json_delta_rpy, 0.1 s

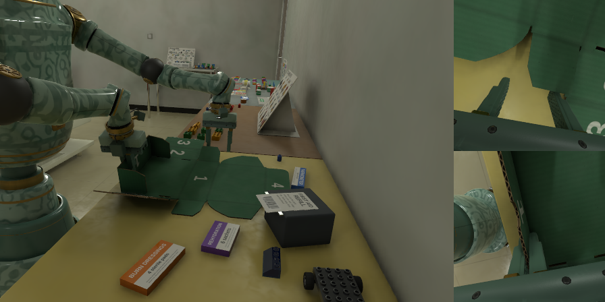R 383 -53 820, 4 24 -97, 100 -3 3, 3. L 603 180 830, 0 -8 -100, -100 1 0, 59. Base. Camera 717 -823 1176, -8 94 -33, 99 10 5

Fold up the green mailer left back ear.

{"right": {"grip": 0.00}, "left": {"position": {"x": 0.0, "y": -7.2, "z": 7.7}}}
